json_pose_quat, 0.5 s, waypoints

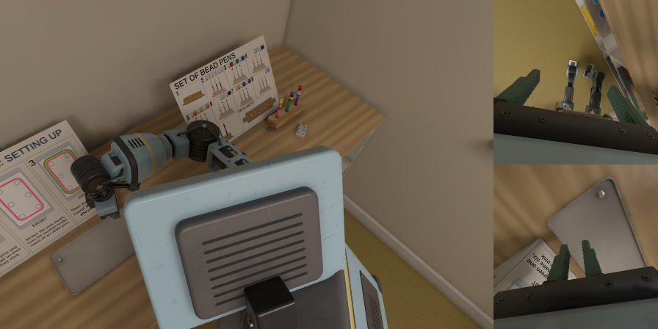R 554 -307 867, -1 0 -100, -43 90 0, 22. L 340 135 1044, 0 0 -100, 0 -100 0, 110. Base. Camera 217 66 1741, -4 -55 -83, -100 -5 8
{"right": {"position": [0.554, -0.307, 0.867], "rotation": [0.003, 0.222, -0.975, 0.000], "gripper": 0.022}, "left": {"position": [0.340, 0.135, 1.044], "rotation": [0.000, -1.000, 0.000, 0.001], "gripper": 0.110}, "base": [0.000, 0.000, 0.000]}

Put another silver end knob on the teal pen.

{"right": {"position": [0.693, -0.172, 0.827], "rotation": [-0.003, 0.474, -0.881, 0.000]}, "left": {"rotation": [-0.001, -1.000, 0.000, 0.000]}}
